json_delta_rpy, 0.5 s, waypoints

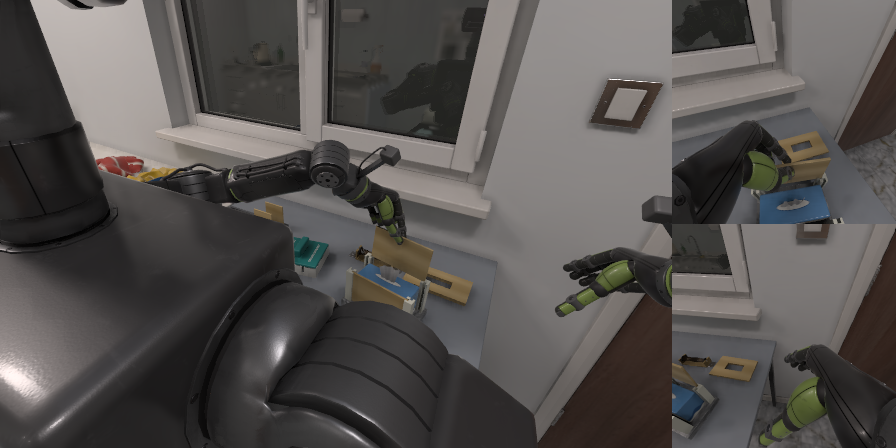R 437 -428 204, 13 56 -82, 98 -22 1, 96, tips 15 -12 123, 21 106 124, 4 106 125, -13 107 122, -28 104 102. L 494 -141 180, -7 -53 -85, -100 6 5, 0, tips 15 -38 125, 17 -55 126, 6 -44 70, -10 -41 63, -21 -40 56. Base. Camera -67 -248 541, 78 35 -52, 43 -90 3

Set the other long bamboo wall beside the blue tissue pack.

{"right": {"position": {"x": 0.1, "y": 0.0, "z": -0.1}, "rotation": {"roll": 0.0, "pitch": 0.0, "yaw": 0.1}, "thumb": {"thumb_x": 0.0, "thumb_y": 0.1, "thumb_z": 0.0}, "index": {"index_x": 0.0, "index_y": -0.1, "index_z": 0.0}, "ring": {"ring_x": 0.0, "ring_y": -0.1, "ring_z": 0.0}}, "left": {"position": {"x": -0.2, "y": -0.1, "z": -7.3}, "thumb": {"thumb_x": 1.9, "thumb_y": -3.0, "thumb_z": -1.0}, "index": {"index_x": -0.4, "index_y": 1.9, "index_z": -0.2}, "middle": {"middle_x": 0.0, "middle_y": 0.0, "middle_z": 0.7}, "ring": {"ring_x": -0.1, "ring_y": 0.0, "ring_z": 1.3}, "little": {"little_x": 0.3, "little_y": 0.0, "little_z": -0.2}}, "base": {"forward": -0.3, "left": 0.0, "turn_left": 0.0}}
